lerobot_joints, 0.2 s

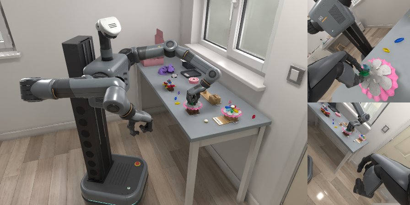R joints 89 147 -81 135 136 -64 -40, 343 -405 203, -1 0 -100, 74 67 -1, 8, tips 17 29 108, 25 63 109, 6 44 75, -13 40 67. L joints 98 40 -112 59 -34 97 40, 538 95 86, 0 0 -100, 97 26 0, 2, tips 17 -35 123, 25 -61 125, 6 -45 63, -14 -43 56. Torso joints 530. Base. Camera 546 -1100 757, -18 85 -49, 98 20 -1
{"right_j1.pos": 89.1, "right_j2.pos": 146.6, "right_j3.pos": -81.4, "right_j4.pos": 134.9, "right_j5.pos": 135.9, "right_j6.pos": -63.9, "right_j7.pos": -39.9, "right_grip.pos": 8, "right_thumb_x.pos": 17.1, "right_thumb_y.pos": 29.4, "right_thumb_z.pos": 107.5, "right_index_x.pos": 25.4, "right_index_y.pos": 63.1, "right_index_z.pos": 108.9, "right_middle_x.pos": 5.6, "right_middle_y.pos": 43.7, "right_middle_z.pos": 74.9, "right_ring_x.pos": -13.1, "right_ring_y.pos": 40.4, "right_ring_z.pos": 66.6, "left_j1.pos": 97.5, "left_j2.pos": 40.1, "left_j3.pos": -111.9, "left_j4.pos": 59.2, "left_j5.pos": -33.9, "left_j6.pos": 96.8, "left_j7.pos": 40.1, "left_grip.pos": 2, "left_thumb_x.pos": 16.7, "left_thumb_y.pos": -34.6, "left_thumb_z.pos": 123.4, "left_index_x.pos": 24.7, "left_index_y.pos": -60.5, "left_index_z.pos": 124.5, "left_middle_x.pos": 5.6, "left_middle_y.pos": -45.1, "left_middle_z.pos": 63.0, "left_ring_x.pos": -13.6, "left_ring_y.pos": -43.3, "left_ring_z.pos": 56.3, "t1.pos": 529.7, "forward.pos": 0.0, "left.pos": 0.0, "turn_left.pos": 0.0}

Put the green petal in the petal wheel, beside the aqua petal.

{"right_j1.pos": 89.1, "right_j2.pos": 146.6, "right_j3.pos": -81.4, "right_j4.pos": 134.9, "right_j5.pos": 135.9, "right_j6.pos": -63.9, "right_j7.pos": -39.9, "right_grip.pos": 8, "right_thumb_x.pos": 17.2, "right_thumb_y.pos": 29.4, "right_thumb_z.pos": 107.6, "right_index_x.pos": 25.9, "right_index_y.pos": 63.3, "right_index_z.pos": 108.9, "right_middle_x.pos": 5.6, "right_middle_y.pos": 43.7, "right_middle_z.pos": 75.0, "right_ring_x.pos": -13.3, "right_ring_y.pos": 40.4, "right_ring_z.pos": 65.9, "left_j1.pos": 97.5, "left_j2.pos": 40.0, "left_j3.pos": -111.9, "left_j4.pos": 58.8, "left_j5.pos": -33.9, "left_j6.pos": 96.9, "left_j7.pos": 40.0, "left_grip.pos": 4, "left_thumb_x.pos": 16.7, "left_thumb_y.pos": -32.6, "left_thumb_z.pos": 123.4, "left_index_x.pos": 24.7, "left_index_y.pos": -61.0, "left_index_z.pos": 124.3, "left_middle_x.pos": 5.6, "left_middle_y.pos": -45.1, "left_middle_z.pos": 63.0, "left_ring_x.pos": -13.5, "left_ring_y.pos": -43.3, "left_ring_z.pos": 56.2, "t1.pos": 529.7, "forward.pos": 0.0, "left.pos": 0.0, "turn_left.pos": 0.0}
